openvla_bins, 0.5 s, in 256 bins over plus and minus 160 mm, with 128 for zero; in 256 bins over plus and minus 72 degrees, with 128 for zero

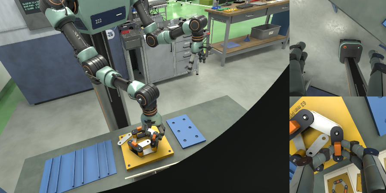R 43 183 777, 14 81 58, 97 2 -26, 10, tips 0 -13 145, 12 14 147, -12 14 147. L 303 -182 997, 13 80 58, -67 51 -55, 126, tips 0 75 145, 12 -74 147, -12 -74 147. Base. Camera 680, -14 -80 -58

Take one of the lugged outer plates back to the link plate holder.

128 127 127 128 128 128 0 128 128 128 128 128 128 128 128 128 128 128 128 128 128 128 255 128 128 128 128 128 128 128 128 128 128 128 128
